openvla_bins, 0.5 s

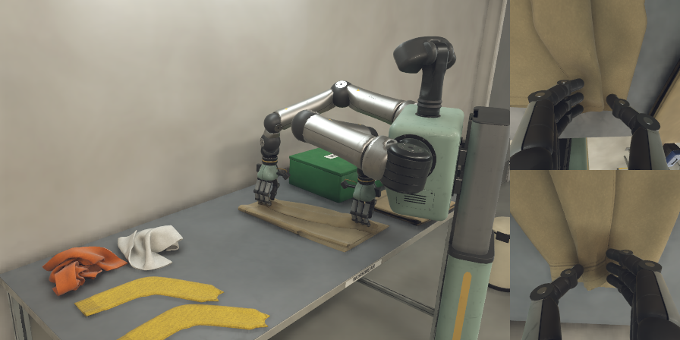R 53 111 1978, -2 94 34, -59 26 -76, 34, tips 0 -27 145, 23 25 147, 0 25 147, -23 25 147. L 400 171 1817, 9 90 43, 63 -39 68, 34, tips 0 27 145, 23 -25 147, 0 -25 147, -23 -25 147. Base. Camera 814, 2 -94 -34

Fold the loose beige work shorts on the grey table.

131 127 131 128 128 128 88 128 125 128 128 130 128 128 131 128 128 130 128 131 127 131 131 128 124 89 128 130 128 128 126 128 128 125 128 128 125 128 128 128 128
